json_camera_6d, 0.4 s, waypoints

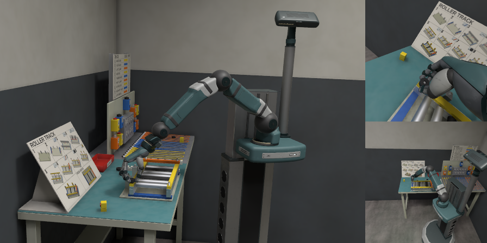R -209 242 1579, -1 100 -9, -100 -2 -9, 15, tips 12 32 124, 26 60 125, 5 64 124. Base. Camera 628, 4 -98 -19
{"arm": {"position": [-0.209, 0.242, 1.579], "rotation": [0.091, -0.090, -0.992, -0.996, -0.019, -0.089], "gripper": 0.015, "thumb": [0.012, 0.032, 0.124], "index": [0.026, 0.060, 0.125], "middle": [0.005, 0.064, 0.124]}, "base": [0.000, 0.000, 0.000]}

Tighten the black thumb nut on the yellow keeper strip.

{"arm": {"position": [-0.211, 0.240, 1.580], "rotation": [0.080, -0.098, -0.992, -0.997, -0.024, -0.078], "gripper": 0.028, "thumb": [0.013, 0.023, 0.123], "index": [0.026, 0.069, 0.125], "middle": [0.004, 0.072, 0.124]}, "base": [0.000, 0.000, 0.000]}
